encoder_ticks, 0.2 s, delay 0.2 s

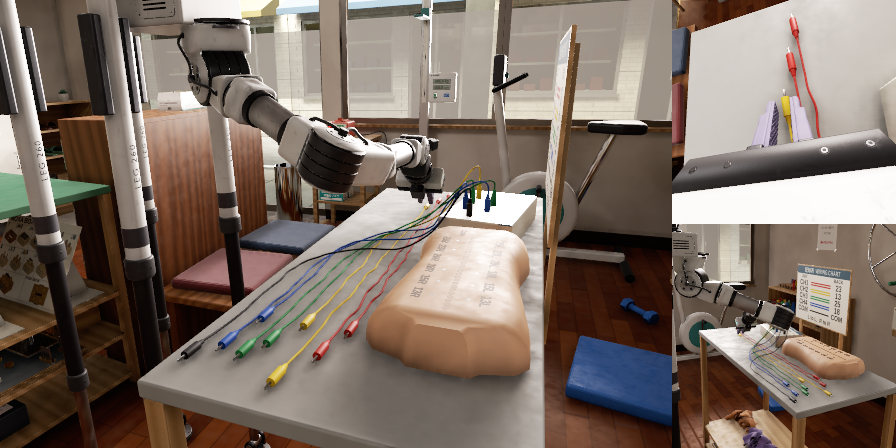R joints 32 70 -104 117 -112 40 -3, 587 374 811, 0 73 -68, 100 -1 -1, 17. Torso joints 648. Base. Camera 847 -860 1130, -37 88 -30, 92 38 -3
2410,2844,860,3374,775,2498,2019,17,648,0,0,2048

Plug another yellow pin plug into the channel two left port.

2400,2826,845,3352,755,2485,2016,17,648,0,0,2048
